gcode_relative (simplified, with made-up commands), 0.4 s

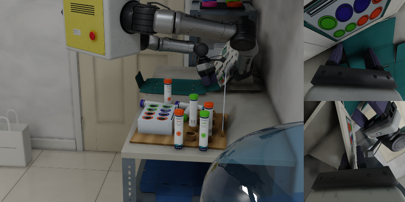R 612 -234 958, 59 77 -25, -63 63 46, 14. L 603 -126 881, 4 -37 -93, -99 -14 2, 60. Base. Camera -1097 -1389 1528, 67 66 -34, 70 -71 0

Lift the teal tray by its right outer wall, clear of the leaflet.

T1 G91 G1 X1.0 Y-1.3 Z1.5 A0.1 B0.1 C-0.3 S0.0
T2 G91 G1 X0.3 Y0.9 Z2.5 A0.2 B0.4 C0.0 S60.0
